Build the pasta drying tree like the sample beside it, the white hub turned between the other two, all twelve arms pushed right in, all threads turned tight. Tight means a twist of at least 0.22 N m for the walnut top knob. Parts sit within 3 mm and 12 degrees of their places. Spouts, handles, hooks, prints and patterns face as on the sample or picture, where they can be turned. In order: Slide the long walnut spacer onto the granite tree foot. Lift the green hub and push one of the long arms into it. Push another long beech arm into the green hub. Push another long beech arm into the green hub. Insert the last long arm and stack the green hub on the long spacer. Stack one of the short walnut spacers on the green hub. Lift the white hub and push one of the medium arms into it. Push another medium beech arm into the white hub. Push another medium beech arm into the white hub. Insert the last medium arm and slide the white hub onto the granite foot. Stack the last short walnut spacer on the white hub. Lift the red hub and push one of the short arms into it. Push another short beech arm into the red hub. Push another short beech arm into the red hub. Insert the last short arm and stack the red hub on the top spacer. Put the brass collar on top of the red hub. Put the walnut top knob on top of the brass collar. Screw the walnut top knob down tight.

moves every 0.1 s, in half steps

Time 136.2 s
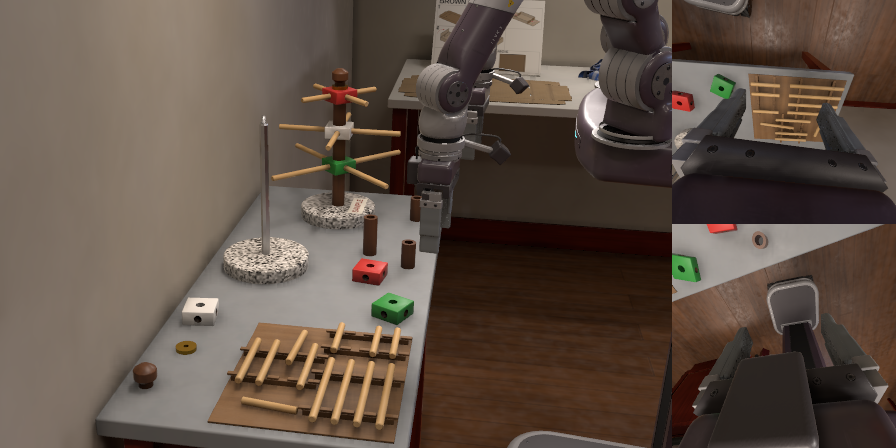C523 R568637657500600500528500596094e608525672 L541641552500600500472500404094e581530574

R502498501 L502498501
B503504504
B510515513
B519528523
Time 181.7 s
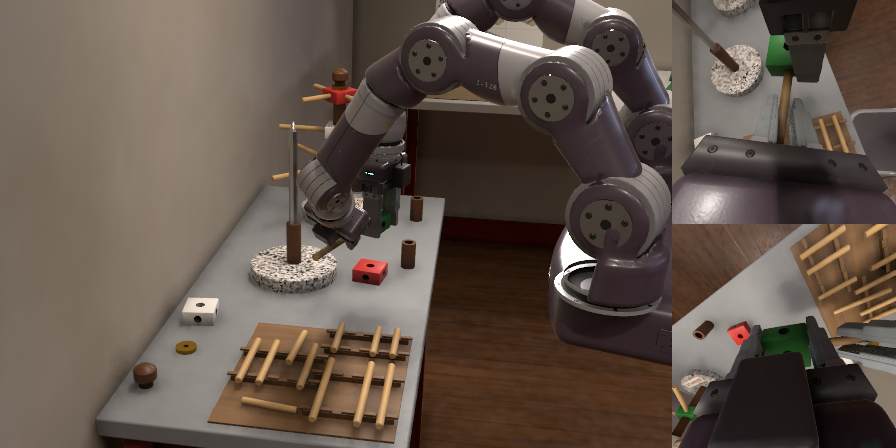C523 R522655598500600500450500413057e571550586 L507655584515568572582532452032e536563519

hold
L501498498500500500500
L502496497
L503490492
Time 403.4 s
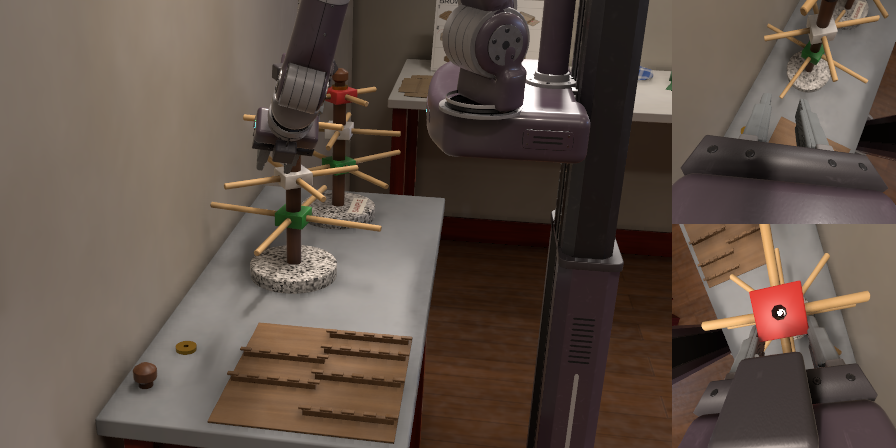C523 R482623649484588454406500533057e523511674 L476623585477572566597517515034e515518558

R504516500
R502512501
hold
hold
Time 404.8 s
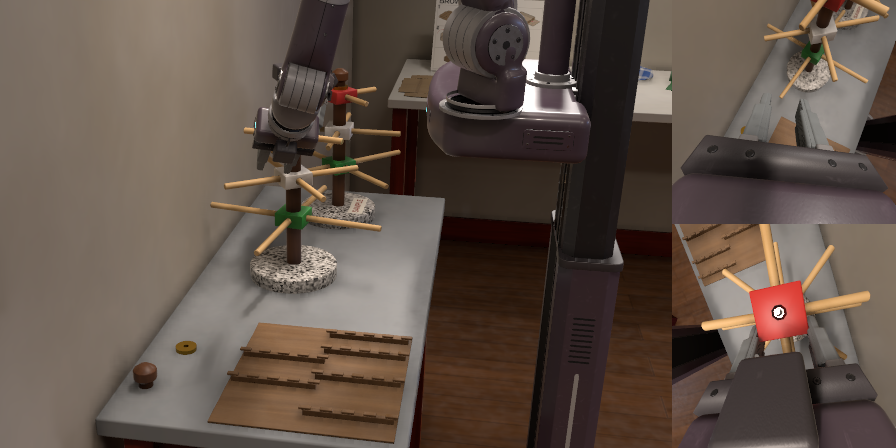C523 R482629649484587454406500533057e519516674 L477623585477572566597518515034e515518558

hold
hold
R503502502503500499515 L490518496499490497500
L477542491499476494500
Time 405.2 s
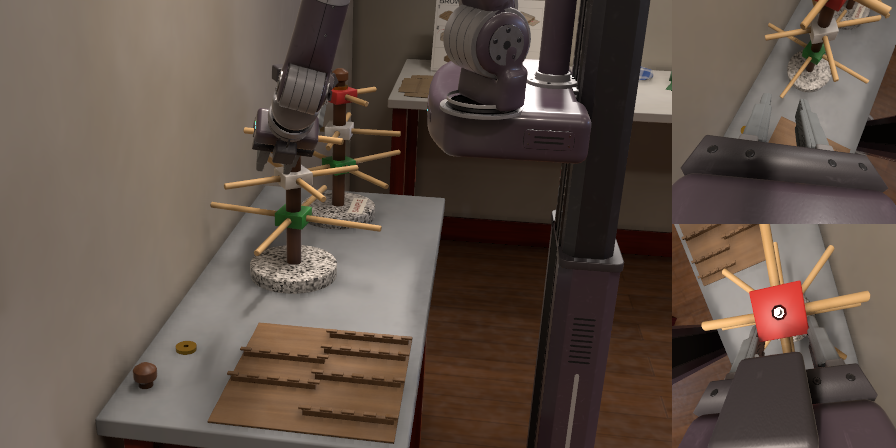C523 R482629649484588455406500533069e519516674 L476624584476572565597517518034e514519557

R504492505 L459574482497460489500
R505478510 L446600474497448486516
R509462520 L443614470495440485500
R510452525 L443616467495436485500
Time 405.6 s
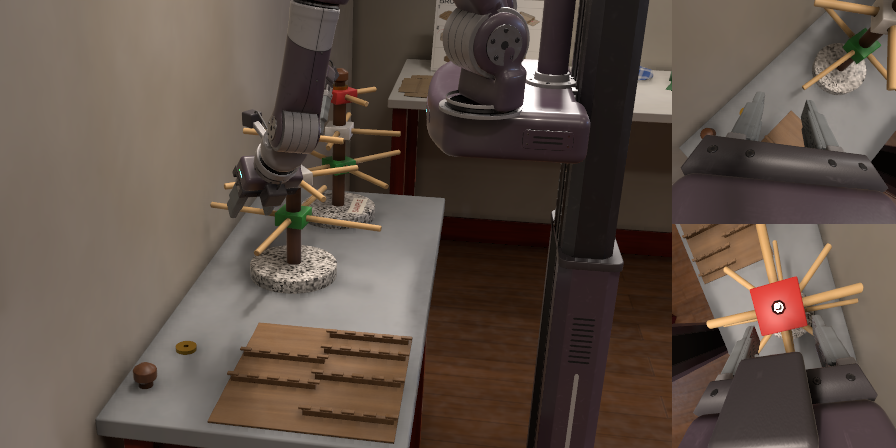C523 R483625651484588455406500533072e522512675 L464644580462576553586508550050e505534556

R511458523 L444616465495436485500
R509470515 L444616465495436485500
R505484508 L444616465493436484500
L444614468493438484500
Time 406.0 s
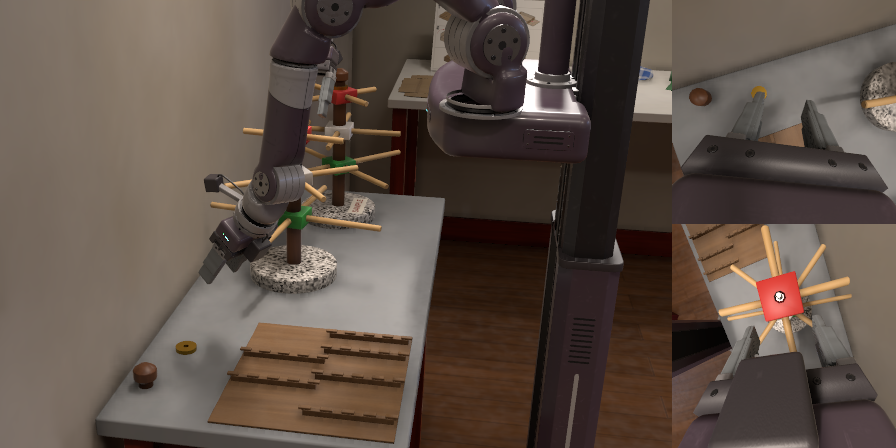C523 R484619655484588455406500533072e526507677 L452670572453582531556501583050e497555560

L447606475494446487500
R502500501 L455594482496456491500
L468566492498474496500
L482538498
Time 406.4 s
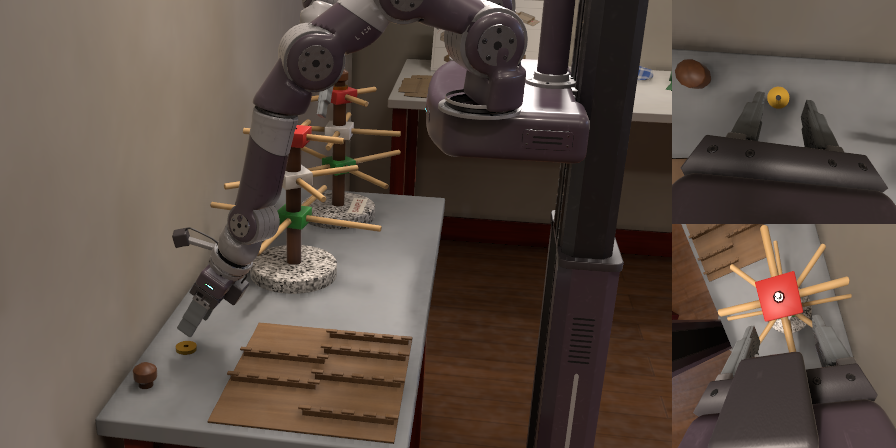C523 R484619655484588455406500533072e526507677 L442690568453587515529499596050e493574565

L493516500497496501500
hold
hold
hold
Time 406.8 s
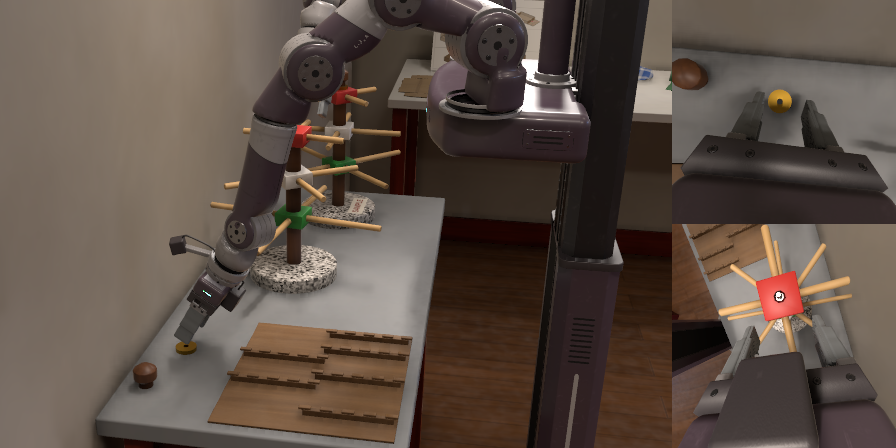C523 R484619655484588455406500533072e526507677 L441692568452587513527500596050e493577566

L496506500
L491516499502500501500
L487526499503500499500
L484530499
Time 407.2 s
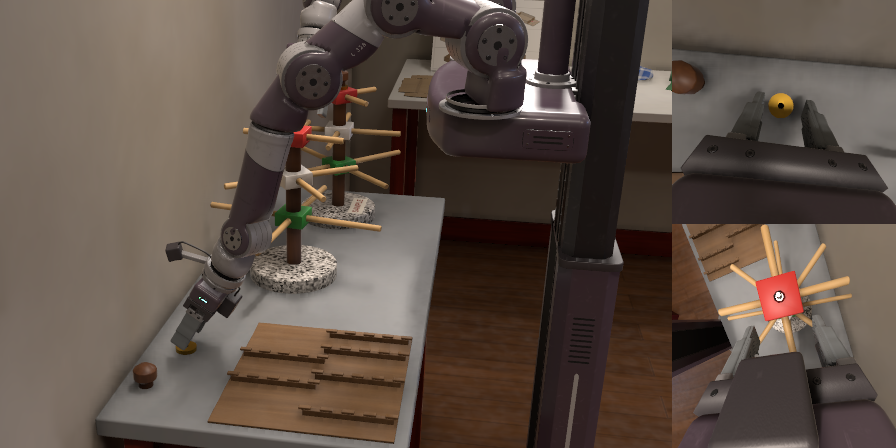C523 R484619655484588455406500533072e526507677 L439696568453587514527499596050e491581565

L487524502
L493514503
L499504502
hold
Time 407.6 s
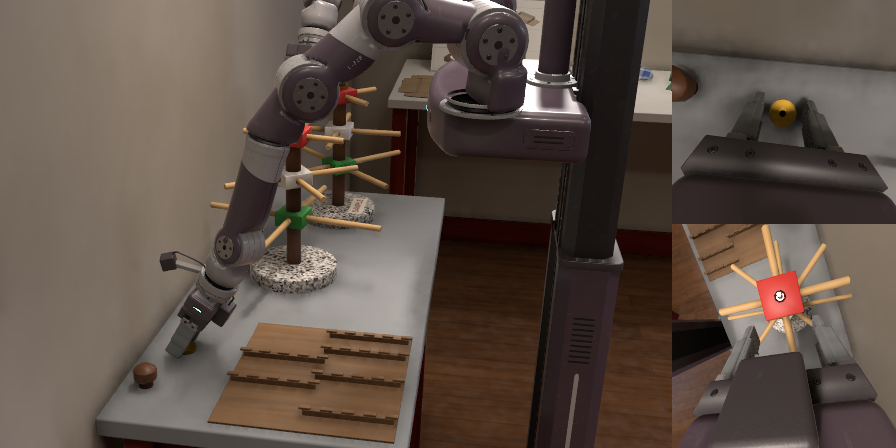C523 R484619655484588455406500533072e526507677 L437699568453587514527499596050e491585565

hold
L500502500502500501460
L499502502502500501460
L501502503502500501460
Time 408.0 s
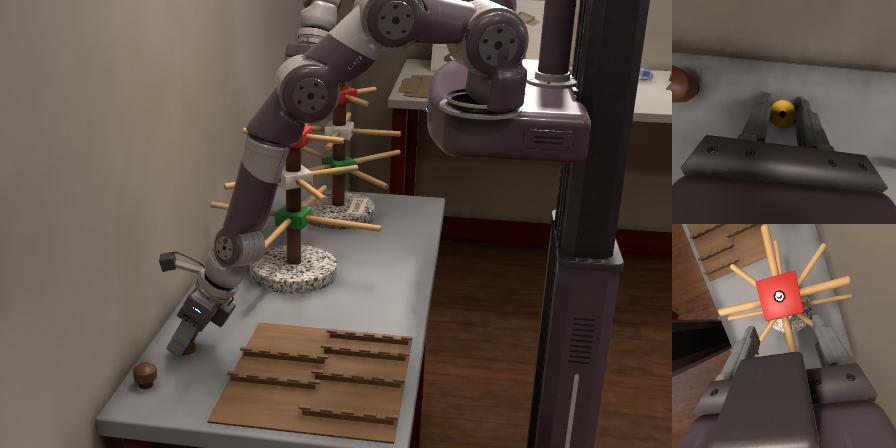C523 R484619655484588455406500533072e526508677 L436699568452587514527499596034e491585565

L503502502500500500490
L503502502500500500490
L503502502501500498490
hold
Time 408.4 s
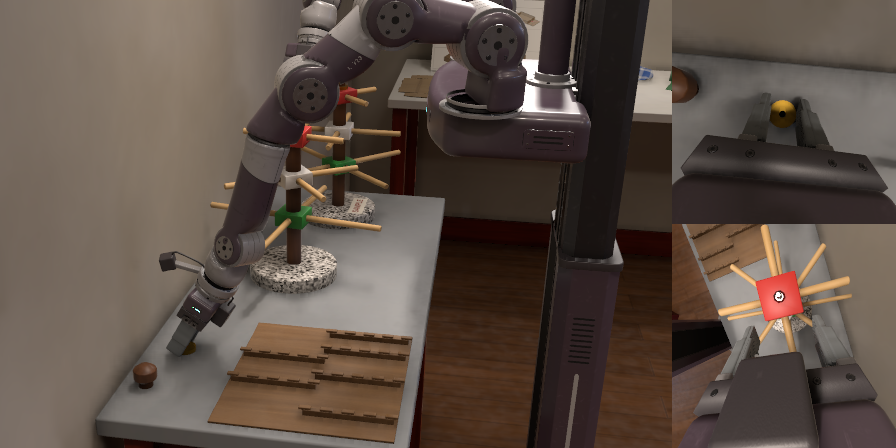C523 R484619655484588455406500533072e526508677 L436699568452587514527499596035e491585565

hold
hold
hold
R505498519497500501500 L503490502
R508498540 L503474502500502500500
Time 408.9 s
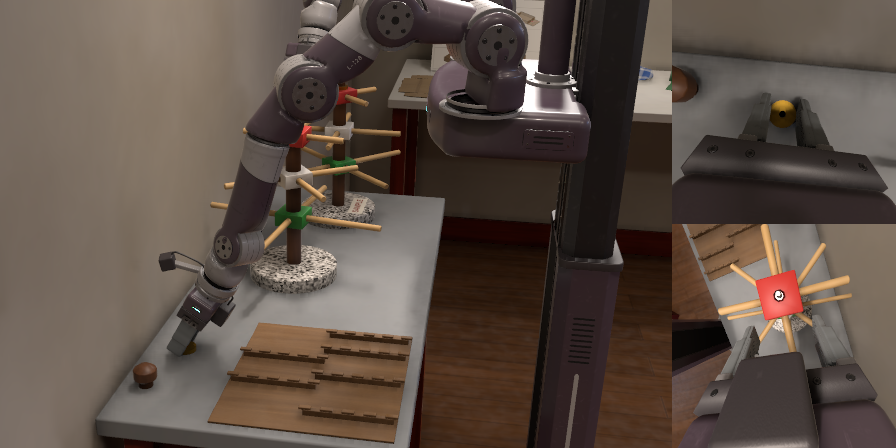C523 R484619656484588455406500533072e526508678 L436699568453587514527499596035e491584565

R515498571497500501500 L505448508499504502500
R520500590496500500500 L511428516500508500500
R519500580 L522416537500520500500
R515500556497500501500 L533408560500532500500
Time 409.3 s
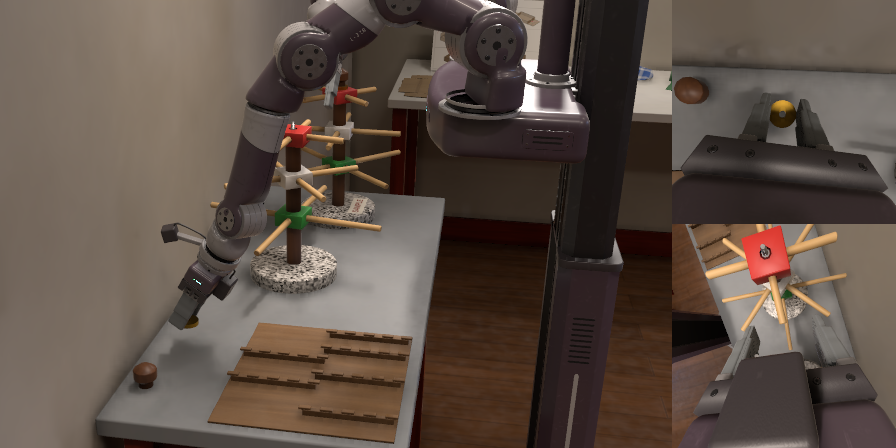C523 R487619672484586452406501533072e528509688 L438685572453587517534500594035e491570566

R507500528 L540402572503540499500
L544398574503542499500
L544396574503542499500
Re499500497 L543394571503542499500e509396527
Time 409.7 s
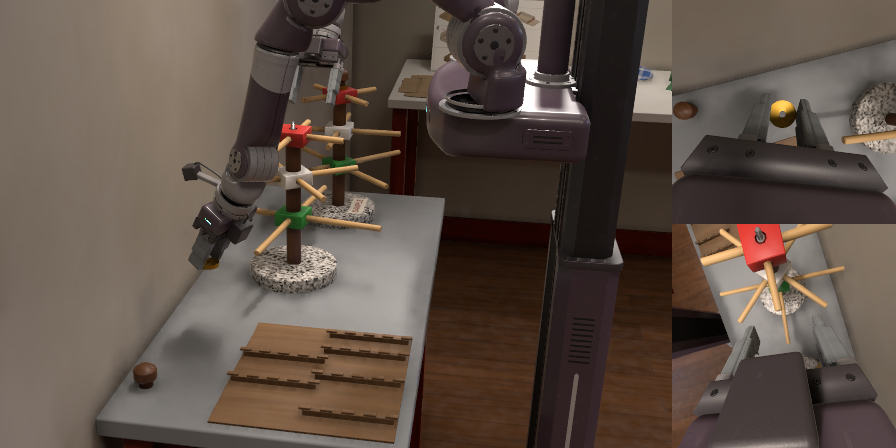C523 R488619676484586451406501533072e528509691 L447664587460586530559500580035e494549572

R504498500 L543390571501542498500
L543390571501542498500
L545392572501542498500
L545394572503542499500
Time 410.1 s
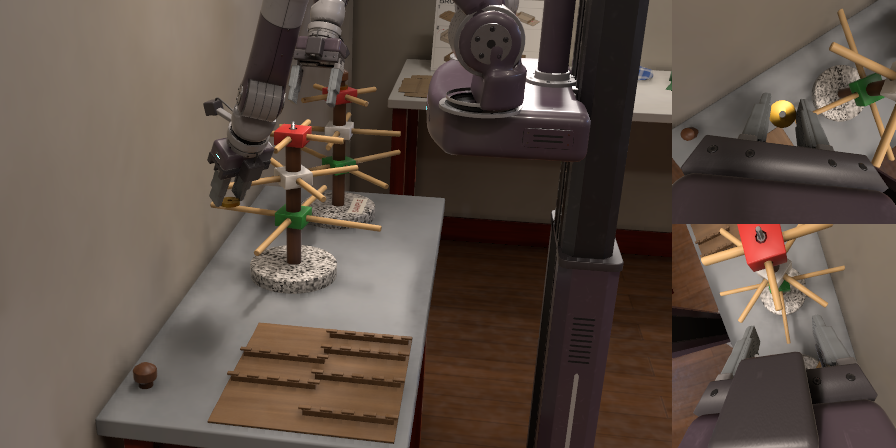C523 R488619676484586451406501533072e528509690 L455641602471587540581500559035e499526578

L546396573503542499500
L549398577501544498500
L553404582501548498500
L555414586503552499500
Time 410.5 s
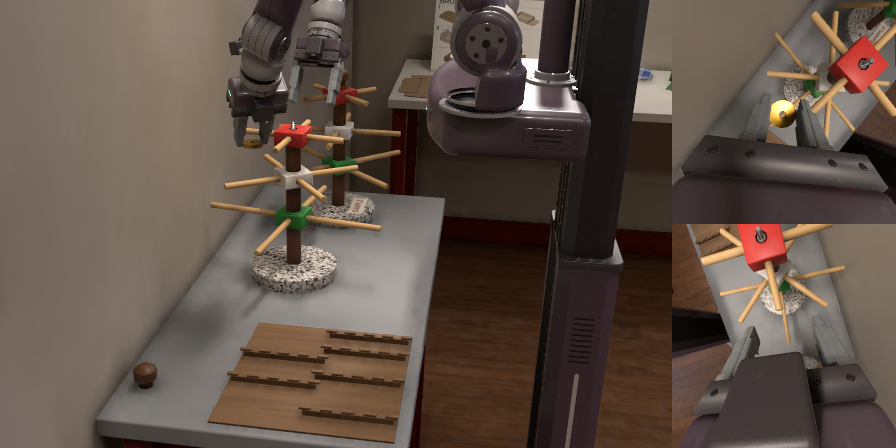C523 R488619676484586452406501533072e528509690 L465619618485587548595500531035e509510585

L562432594503558499500
L565456601501562498500
L561492596501558498500
L553522582503550499500
